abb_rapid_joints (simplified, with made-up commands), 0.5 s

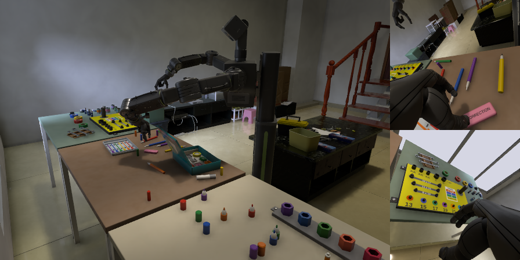R joints 112 50 -112 103 75 -55 49, 582 -199 216, 0 0 -100, 98 18 0, 44, tips 13 11 104, 20 67 105, 5 68 105, -9 34 55, -18 33 50. L joints 88 64 -108 73 135 -76 -86, 473 358 79, -18 -2 -98, -5 100 -1, 24, tips 13 -14 104, 13 -64 105, 5 -37 62, -8 -34 55, -18 -32 50. Torso joints 655. Base. Camera -12 1499 517, 20 -93 -31, -98 -21 0
T_ROB_R: MoveAbsJ [112.4,50.5,-112.4,103.1,75.4,-54.9,48.9], v10, fine, tool0;
T_ROB_R: g_MoveTo 43.7;
T_ROB_R: Set_thumb [12.9,10.8,104.5];
T_ROB_R: Set_index [20.1,66.6,105.4];
T_ROB_R: Set_middle [5.3,67.6,105.4];
T_ROB_R: Set_ring [-8.6,33.5,55.4];
T_ROB_R: Set_little [-18.2,32.7,50.0];
T_ROB_L: MoveAbsJ [88.4,63.6,-107.7,73.3,134.9,-76.4,-85.9], v10, fine, tool0;
T_ROB_L: g_MoveTo 23.9;
T_ROB_L: Set_thumb [12.6,-14.1,104.3];
T_ROB_L: Set_index [12.9,-64.3,105.1];
T_ROB_L: Set_middle [5.3,-36.9,62.5];
T_ROB_L: Set_ring [-8.0,-34.0,55.3];
T_ROB_L: Set_little [-17.7,-32.3,49.7];
Set_torso [655.0];
Set_base [0.0,0.0,0.0];

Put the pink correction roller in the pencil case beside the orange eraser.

T_ROB_R: g_MoveTo 43.9;
T_ROB_R: Set_thumb [13.1,11.0,104.5];
T_ROB_R: Set_index [20.1,66.1,105.4];
T_ROB_R: Set_middle [5.2,67.1,105.4];
T_ROB_R: Set_ring [-8.7,33.4,55.4];
T_ROB_R: Set_little [-17.9,32.7,50.0];
T_ROB_L: MoveAbsJ [86.1,60.7,-108.0,69.8,134.1,-80.4,-92.4], v40, fine, tool0;
T_ROB_L: g_MoveTo 23.6;
T_ROB_L: Set_thumb [13.2,-14.4,104.2];
T_ROB_L: Set_index [12.9,-64.4,105.1];
T_ROB_L: Set_middle [5.3,-37.0,61.9];
T_ROB_L: Set_ring [-8.0,-34.0,55.1];
T_ROB_L: Set_little [-17.2,-32.4,49.2];
